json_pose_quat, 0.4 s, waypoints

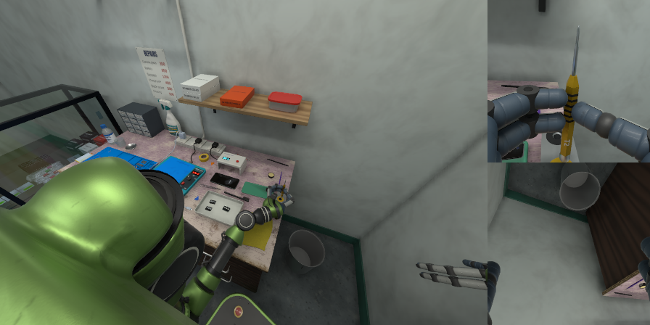R 552 -308 822, 30 36 -88, -72 69 4, 126, tips 0 -75 146, 12 74 147, -12 74 147. L 564 197 758, 99 13 0, 13 -99 0, 4, tips 0 11 130, 12 -10 130, -12 -10 130. Base. Head 39 43. Camera 97 51 1340, 57 46 -68, 63 -78 0
{"right": {"position": [0.552, -0.308, 0.822], "rotation": [0.214, -0.378, 0.894, 0.112], "gripper": 0.126, "thumb": [0.000, -0.075, 0.146], "index": [0.012, 0.074, 0.147], "middle": [-0.012, 0.074, 0.147]}, "left": {"position": [0.564, 0.197, 0.758], "rotation": [0.047, -0.705, -0.049, -0.706], "gripper": 0.004, "thumb": [0.000, 0.011, 0.130], "index": [0.012, -0.010, 0.130], "middle": [-0.012, -0.010, 0.130]}, "base": [0.000, 0.000, 0.000], "head": [0.675, 0.749]}

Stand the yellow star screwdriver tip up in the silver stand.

{"right": {"position": [0.553, -0.308, 0.822]}, "left": {"position": [0.562, 0.199, 0.748], "rotation": [0.046, -0.705, -0.049, -0.706], "gripper": 0.000, "thumb": [0.000, 0.009, 0.129], "index": [0.012, -0.007, 0.129], "middle": [-0.012, -0.008, 0.130]}, "base": [0.000, 0.000, -0.001], "head": [0.660, 0.757]}
